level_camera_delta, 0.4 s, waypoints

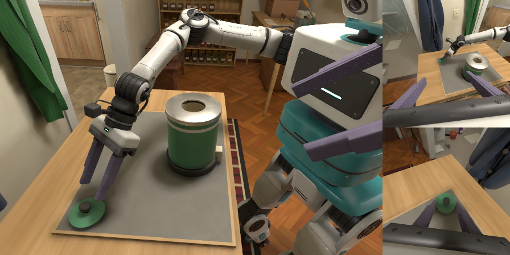R -230 452 363, -39 82 -43, -74 0 67, 62. L 168 170 267, -74 63 22, 21 -9 97, 128. Camera 1380, 1 59 81, 100 -2 0

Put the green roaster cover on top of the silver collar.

R486531486500500500500 L500500500500500500500
